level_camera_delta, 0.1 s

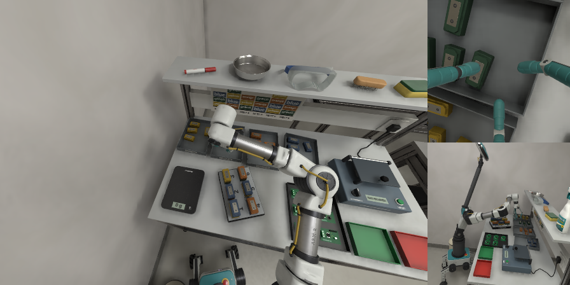R 53 656 438, 6 97 24, -46 24 -85, 55, tips 0 -34 199, 30 17 200, -29 17 200. Base. Camera 736, 0 82 57, 100 0 0

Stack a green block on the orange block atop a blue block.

R497523541504484500501t500499500i500500500m500500500 B500500500
